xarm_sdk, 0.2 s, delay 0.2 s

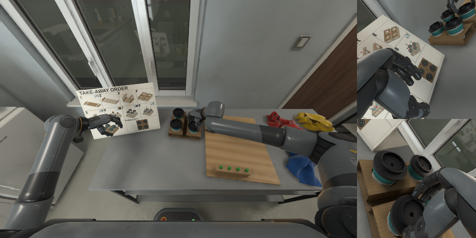R 579 -92 97, 2 -1 -100, 85 53 2, 54, tips 14 10 123, 26 79 124, 6 82 125, -14 42 56. L 505 341 135, 13 -21 -97, -77 60 -23, 44, tips 17 -17 124, 26 -77 124, 6 -77 124, -15 -77 121. Base. Head 0 49. Camera 125 0 653, 66 0 -75, 0 -100 0
right.set_servo_cartesian([578.5, -92.3, 97.4, 179.1, 0.9, 121.8])
right.set_gripper_position(480)
right.move_thumb(13.8, 9.8, 123.5)
right.move_index(26.4, 78.6, 124.4)
right.move_middle(5.6, 82.5, 124.7)
right.move_ring(-13.5, 42.5, 56.4)
left.set_servo_cartesian([505.2, 341.5, 134.9, -166.4, -4.7, -129.0])
left.set_gripper_position(387)
left.move_thumb(16.7, -17.0, 123.6)
left.move_index(26.3, -77.2, 124.3)
left.move_middle(5.6, -77.1, 124.4)
left.move_ring(-15.3, -77.2, 121.4)
base.move(0.0, 0.0, 0.0)
head.move(0.0, 48.7)

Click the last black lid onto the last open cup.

right.set_servo_cartesian([577.5, -95.1, 97.8, 179.6, 0.6, 121.8])
right.set_gripper_position(349)
right.move_thumb(18.8, 39.1, 118.6)
right.move_index(25.5, 67.8, 122.7)
right.move_middle(5.6, 69.1, 121.9)
right.move_ring(-13.4, 42.3, 56.5)
left.set_servo_cartesian([507.5, 341.4, 134.1, -166.5, -4.8, -129.0])
left.set_gripper_position(388)
left.move_thumb(16.7, -17.2, 123.6)
left.move_index(26.6, -76.6, 124.3)
left.move_middle(5.6, -76.6, 124.4)
left.move_ring(-15.5, -76.8, 121.3)
base.move(0.1, 0.0, 0.1)
